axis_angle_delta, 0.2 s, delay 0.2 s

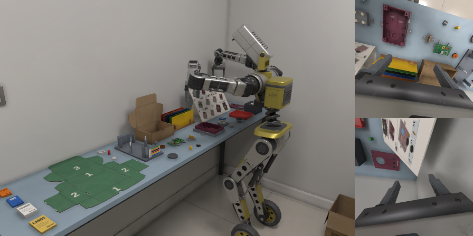R 603 -423 268, 10 -25 -96, 92 40 0, 75. L 392 244 249, 0 0 -100, 0 100 0, 110. Base. Camera -665 1730 727, 59 -74 -32, -78 -62 0

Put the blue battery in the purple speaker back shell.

right position: -2.6 -2.7 -4.6; rotation: 0.20 0.00 -0.98 37.8; gripper: 7.2
left position: 0.0 0.0 0.0
base: 0.0 0.0 0.0
